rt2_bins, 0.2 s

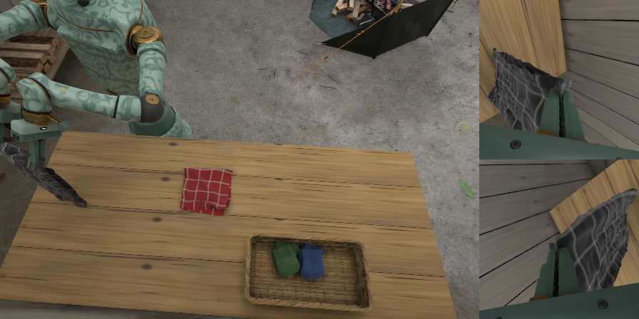R 612 31 1181, 67 0 -74, -74 0 -67, 3. L 610 188 1183, 67 0 -74, 74 -11 67, 3. Base. Camera 727 887 1900, -44 -18 -88, -40 92 1

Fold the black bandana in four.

0 128 128 128 128 128 128 252 128 128 128 128 128 128 244 127 129 150
